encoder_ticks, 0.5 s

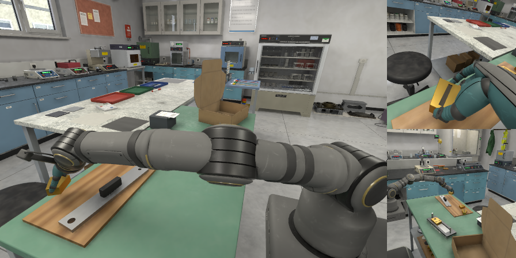R joints -36 71 -55 48 26 38 82, 739 102 877, 44 26 -86, 51 -86 0, 33, tips 12 9 105, 13 71 106, 5 37 54. Torso joints 480. Base. Camera 249 396 1224, 29 -88 -39, -95 -32 2
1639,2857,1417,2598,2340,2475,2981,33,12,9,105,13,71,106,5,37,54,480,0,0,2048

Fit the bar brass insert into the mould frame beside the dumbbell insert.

1638,2849,1418,2605,2340,2474,2977,18,14,29,102,14,50,103,5,38,53,481,0,-7,2048
